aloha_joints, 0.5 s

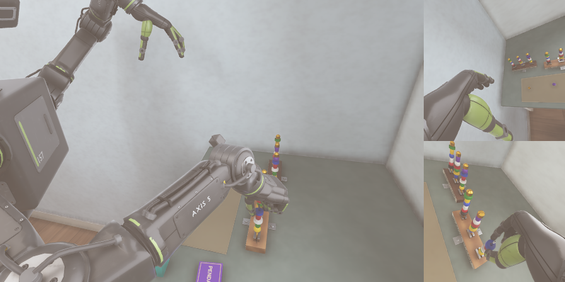R joints 77 50 -75 88 72 -58 33, 597 -225 119, -4 17 -98, 99 17 -1, 10, tips 15 28 125, 16 64 126, 7 44 71, -9 41 62, -22 39 56. L joints 137 40 -89 102 -81 95 -117, 425 141 438, 0 0 -100, -100 0 0, 96, tips 15 12 123, 21 -106 124, 4 -106 125, -13 -107 122, -28 -104 102. Torso joints 375. Base. Camera 393 -632 544, 19 86 -47, 97 -24 -4
[2.388, 0.690, -1.555, 1.776, -1.416, 1.667, -2.047, 1.00, 0.015, 0.012, 0.123, 0.021, -0.106, 0.124, 0.004, -0.106, 0.125, -0.013, -0.107, 0.122, -0.028, -0.104, 0.102, 1.351, 0.868, -1.309, 1.533, 1.252, -1.017, 0.573, 0.11, 0.015, 0.028, 0.125, 0.016, 0.064, 0.126, 0.007, 0.044, 0.071, -0.009, 0.041, 0.062, -0.022, 0.039, 0.056, 0.375, 0.000, 0.000, 0.000]

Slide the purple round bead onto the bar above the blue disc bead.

[2.389, 0.691, -1.555, 1.776, -1.416, 1.667, -2.047, 1.00, 0.015, 0.012, 0.123, 0.021, -0.106, 0.124, 0.004, -0.106, 0.125, -0.013, -0.107, 0.122, -0.028, -0.104, 0.102, 1.352, 0.868, -1.308, 1.533, 1.252, -1.018, 0.573, 0.15, 0.015, 0.025, 0.125, 0.016, 0.067, 0.126, 0.006, 0.044, 0.074, -0.009, 0.041, 0.066, -0.021, 0.039, 0.059, 0.375, 0.000, 0.000, 0.000]
